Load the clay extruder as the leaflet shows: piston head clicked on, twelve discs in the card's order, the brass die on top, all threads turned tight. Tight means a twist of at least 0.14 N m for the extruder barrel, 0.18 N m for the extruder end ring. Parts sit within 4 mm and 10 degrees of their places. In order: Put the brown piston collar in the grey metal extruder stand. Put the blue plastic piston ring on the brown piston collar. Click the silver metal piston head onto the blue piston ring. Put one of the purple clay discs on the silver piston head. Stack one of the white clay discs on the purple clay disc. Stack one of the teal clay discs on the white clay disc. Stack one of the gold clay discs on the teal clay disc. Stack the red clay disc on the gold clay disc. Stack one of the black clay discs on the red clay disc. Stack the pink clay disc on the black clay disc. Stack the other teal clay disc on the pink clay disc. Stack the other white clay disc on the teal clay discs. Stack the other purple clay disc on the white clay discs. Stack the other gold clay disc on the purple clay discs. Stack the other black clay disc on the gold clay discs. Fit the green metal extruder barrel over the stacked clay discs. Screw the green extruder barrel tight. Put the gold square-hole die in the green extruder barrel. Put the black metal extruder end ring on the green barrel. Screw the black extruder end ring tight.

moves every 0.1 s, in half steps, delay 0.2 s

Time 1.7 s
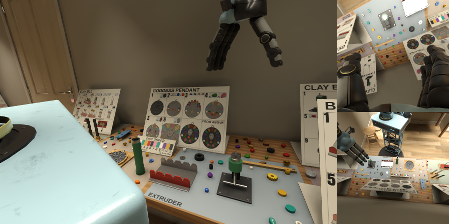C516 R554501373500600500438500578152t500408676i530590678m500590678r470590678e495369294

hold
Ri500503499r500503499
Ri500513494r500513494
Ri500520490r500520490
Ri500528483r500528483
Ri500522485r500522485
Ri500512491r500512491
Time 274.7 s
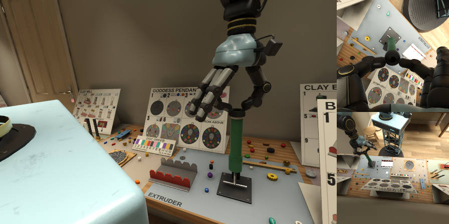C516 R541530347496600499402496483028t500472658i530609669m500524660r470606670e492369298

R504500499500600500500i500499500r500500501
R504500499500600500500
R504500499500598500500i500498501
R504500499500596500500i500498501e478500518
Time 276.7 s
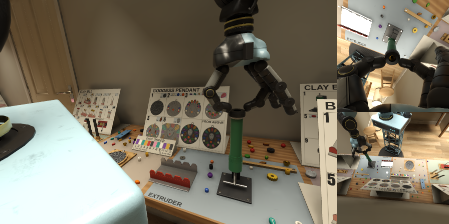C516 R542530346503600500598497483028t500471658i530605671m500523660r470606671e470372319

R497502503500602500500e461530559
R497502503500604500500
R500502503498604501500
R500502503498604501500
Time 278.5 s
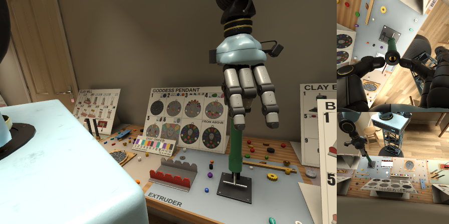C516 R541531347500600497503497400033t500470658i530606670m500526660r470606671e456384340

R503514500504406502500i500512491r500512491
R503514500503404500500i500508493r500508493
R503508500503402500500i500505496
R502500499501400502500i500503497r500502498
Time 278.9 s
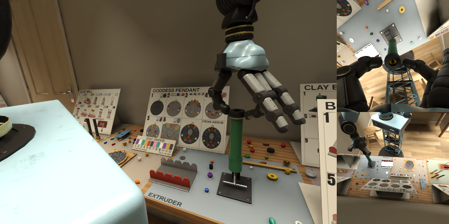C516 R541534347500600499565499424046t500464658i530621660m500534661r470622659e466379332

R500498500500398500500
R500498500500398500500i500501499r500503497e527484464
R499500498500398500500r500505496
R500500500500398500500
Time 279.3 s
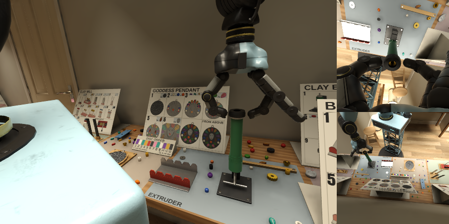C516 R541534347500600500598500479047t500463658i530624657m500534661r470621661e472375325

R500500500500398500500
R502498499500398500500
R499500498501398502500e524492472
R500500500501400502500
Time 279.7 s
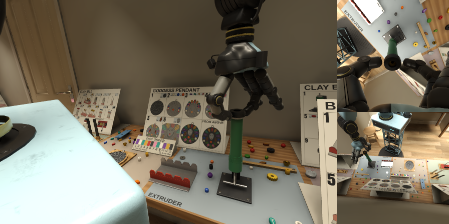C516 R541534347500600500586500551047t500463658i530625656m500534661r470623659e478373318

R500500500500402500500
R502498499500402500500
R502500499500402500500
R502500499500402500500
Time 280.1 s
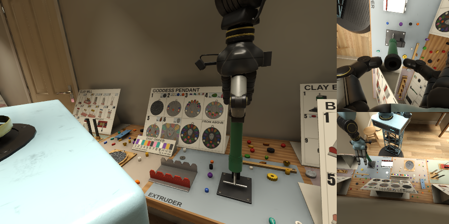C516 R541534347500600500529500596047t500463658i530625657m500534661r470623658e483371312

R500500500500404500500
R500498500500404500500
R500500500500402500500
R500500500500402500500e516500484
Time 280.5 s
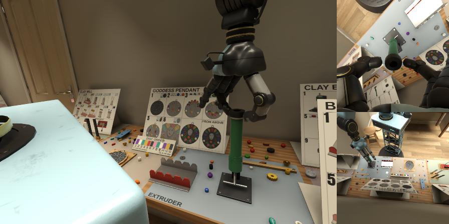C516 R541534347500600500451500587047t500463658i530625657m500534661r470623658e488370305

R500500500500402500500
R500500500500402500500
R502500499500402500500
R500500500500402500500
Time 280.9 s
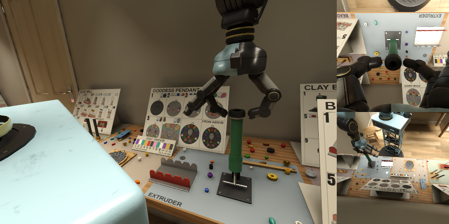C516 R541534347500600500409500541047t500463658i530625657m500534661r470623658e491370303

R500500500500404500500
R499500498500404500500
R502500499500418500500
R500500500500454500500
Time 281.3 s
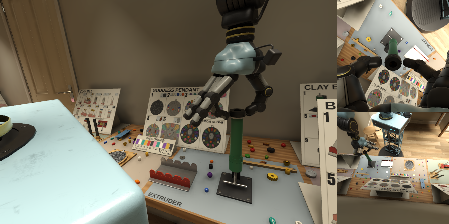C516 R542534347500600500407500463047t500463658i530625657m500534661r470623658e496370297

R498500501500486500500
R498500501
hold
Rt500502500m500498499r500502498
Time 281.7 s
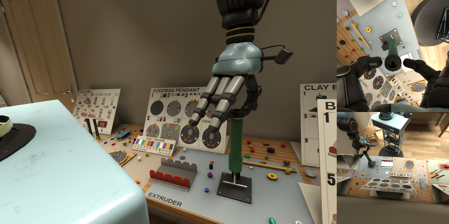C516 R541534347500600500417500444047t500463658i530625657m500534661r470623658e498370295

R500502500t500504500m500496499
Rm500495500
Rm500495500r500502498
Rt500505500m500495500
Rt500505500m500499500
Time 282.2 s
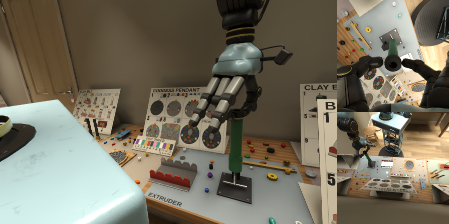C516 R541535347500600500417500445040t500466658i530625657m500530660r470623659e498371296

R500500500500510500500t500505500m500501500
R500500500500540500500t500499500m500499500
R500500500500564500500t500500499i500498502m500494498r500501499
R500500500500578500500t500502498i500495504m500491496r500498502
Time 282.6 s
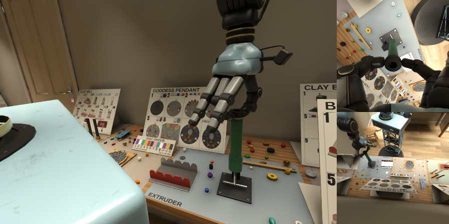C516 R541535347500600500411500455036t500470658i530625657m500529660r470622659e497371296

R502500499500588500500t500504498i500493506m500490496r500494505
R502500499500596500500i500492506r500492507
R500498500500598500500t500505499i500492506r500491506
R503498500500598500500i500492506m500491497r500493505
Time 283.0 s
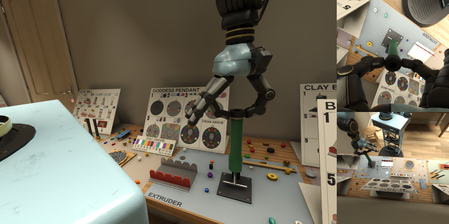C516 R541535347500600500400500507034t500470657i530619661m500527660r470618663e495370299

R503498500500598500500i500492505r500493505
R502498499500598500500t500504498i500492505r500492505
R502500499500598500500i500492505r500496503
R503500500500598500500i500492504r500499500
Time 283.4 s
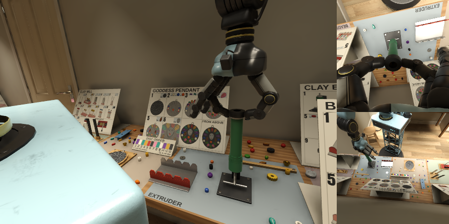C516 R541535347500600500436500577033t500471658i530608669m500528660r470607671e490370304

R503498500500598500500i500492504r500499500
R502498499500598500500i500493504r500501499
R502498499500598500500
R502498499500600500500i500495503e476504525
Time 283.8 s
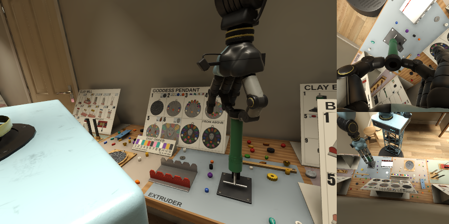C516 R541535347500600500503500600033t500471657i530599674m500527660r470600675e487371308

R502498499500600500500
R502498499500600500500
R502500499500600500500
R502500499500602500500e473506530
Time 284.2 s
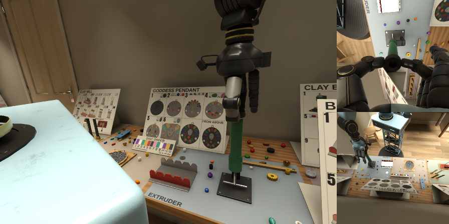C516 R541535347500600499561500579033t500471657i530595676m500527660r470602674e483371312

R502498499500602500500
R502498499500602500500
R500498497500602500500
R500498497502604499500e468512534
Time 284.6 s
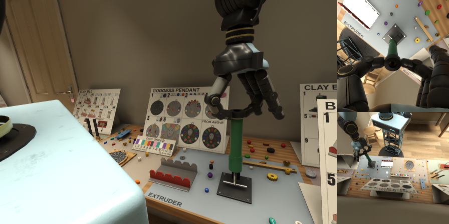C516 R541535347500600499599500517033t500470657i530595676m500527660r470603674e478373318

R499498498502604499500
R499500498500602500500
R500500500500602500500
R500498500500602500500
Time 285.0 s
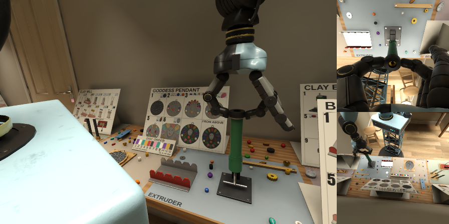C516 R541535347500600500583500444033t500470658i530595676m500527660r470603674e472375325

R499498498500602500500e462524545
R500500500500602500500
R500498500500588500500
R500498500500550500500
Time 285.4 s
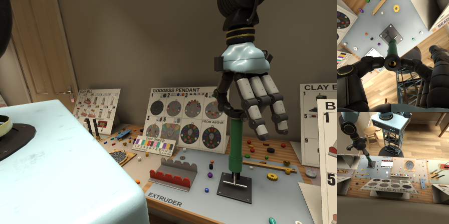C516 R541535347500600500514500401033t500470658i530595676m500526660r470603674e463381336

hold
hold
Rt500504499m500493497
R500496500t500502500m500497499r500502499
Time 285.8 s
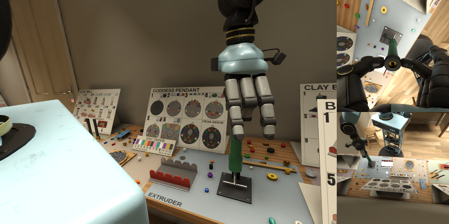C516 R541535347500600500491500400033t500470657i530595676m500527660r470603674e461383339

Rt500499500m500500501r500501500
Rm500501500
Rt500499499
R500500500500494500500t500499500m500501499r500499500
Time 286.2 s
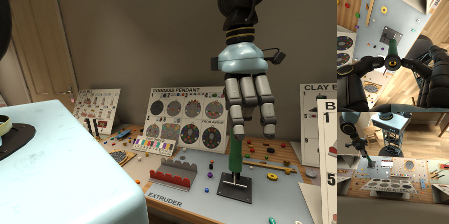C516 R541534347500600500492500400035t500469658i530595676m500528661r470603674e461383339

R500500500500458500500t500497500i500505497m500503499r500503498
R500500500500420500500t500494500i500511494m500506499r500508495e527478464
R502498499500400500500t500496500i500517491r500515490
R500500497500396500500i500516490r500513491
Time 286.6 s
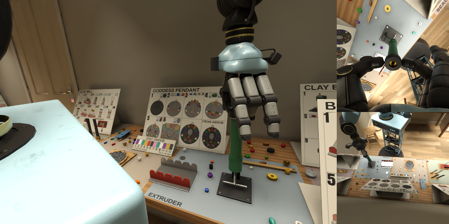C516 R541534347500600500521500402041t500466658i530599674m500531660r470605672e464380335

R500500500500398500500i500515490m500501500r500509493
R500500500500398500500i500513490r500507494e532482460
R500498500500398500500
R500500497500398500500i500506495
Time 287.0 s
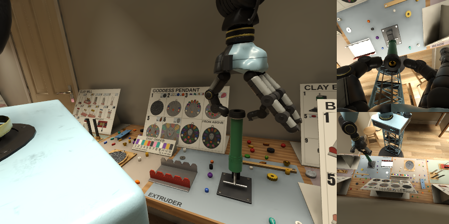C516 R542535347500600500576500435047t500464658i530616664m500534660r470617663e469377328

R502498499501398502500r500505496
R500500500501398502500e527490470
R500498500500398500500r500505496
R499500498500398500500r500503497
